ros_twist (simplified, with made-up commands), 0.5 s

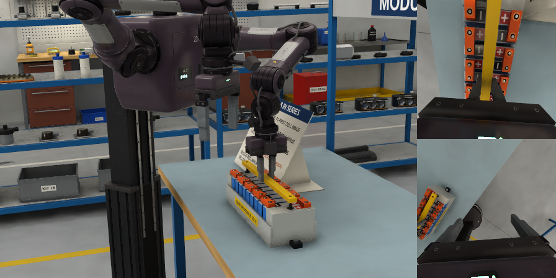R 455 -379 365, 0 0 -100, 0 -100 0, 110. L 371 20 129, 0 0 -100, 68 73 0, 21. Base. Camera 1059 -1394 638, -51 82 -24, 85 52 -3

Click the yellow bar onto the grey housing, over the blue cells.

right_twist: {linear: {x: 0.000, y: 0.000, z: 0.000}, angular: {x: 0.00, y: 0.00, z: 0.00}}
right_gripper: {position: 0.110}
left_twist: {linear: {x: 0.004, y: 0.000, z: -0.020}, angular: {x: 0.00, y: 0.00, z: 0.00}}
left_gripper: {position: 0.000}
cmd_vel: {linear: {x: 0.000, y: 0.000}, angular: {z: 0.000}}
